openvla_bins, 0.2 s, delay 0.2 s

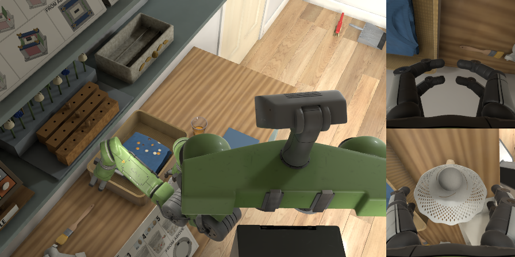R -39 235 1704, -4 63 78, 65 61 -45, 126, tips 19 -84 141, 18 84 140, -18 84 140, -18 -84 141. L -352 198 1665, -31 49 81, -37 72 -58, 20, tips 18 18 131, 18 -18 131, -18 -18 131, -18 18 130. Base. Camera 1606, 3 -62 -78

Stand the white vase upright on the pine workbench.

129 119 116 128 128 128 255 128 128 128 128 128 128 128 128 128 128 128 128 128 128 128 128 128 128 41 128 128 128 128 128 128 128 128 128 128 128 128 128 128 128
